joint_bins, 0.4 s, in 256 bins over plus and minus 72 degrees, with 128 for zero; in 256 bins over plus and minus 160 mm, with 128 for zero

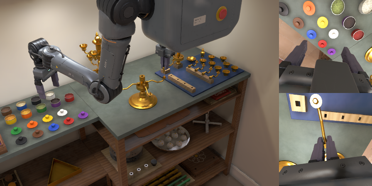R joints 76 41 -116 102 -57 -16 41, 390 -215 110, -2 3 -100, -95 -30 1, 11. L joints 10 3 21 97 -3 -107 16, 459 400 169, 0 0 -100, 57 -82 0, 94. Torso joints 655. Base. Camera -722 682 898, 70 -45 -56, -56 -82 -3

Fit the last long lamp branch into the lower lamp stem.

136 100 126 129 121 131 93 0 128 128 128 128 128 128 128 255 129 128 128 128
